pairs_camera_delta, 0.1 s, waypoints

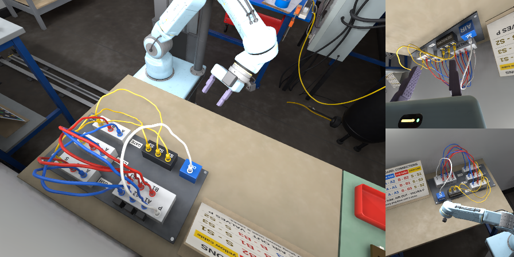R 84 -85 624, -53 74 40, 63 67 -41, 60. Camera 665, 9 -56 -82

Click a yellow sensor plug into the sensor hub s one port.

position x=+5 y=-5 z=-1 rotation rx=-0.2 ry=-0.2 rz=+0.5
